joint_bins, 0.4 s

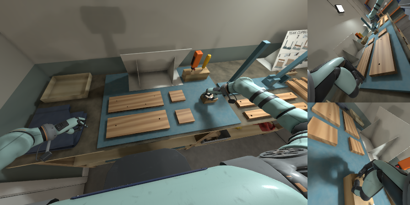R joints 13 70 -20 84 117 -60 -38, 439 -444 44, 1 0 -100, 71 70 1, 0, tips 15 30 90, 16 47 91, 5 36 58. L joints -15 73 -5 127 102 -35 -28, 338 276 114, 21 -25 -95, -60 73 -33, 0, tips 18 -37 68, 15 -39 104, 5 -37 62. Torso joints 301. Base. Head -10 52. Camera 100 -13 598, 55 -11 -83, -17 -98 1

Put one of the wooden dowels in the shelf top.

128 131 129 131 130 127 131 0 127 127 129 128 128 128 128 129 127 128 128 128 128 128 128 128 0 128 128 128 128 128 128 128 128 128 128 128 128 128 128 128
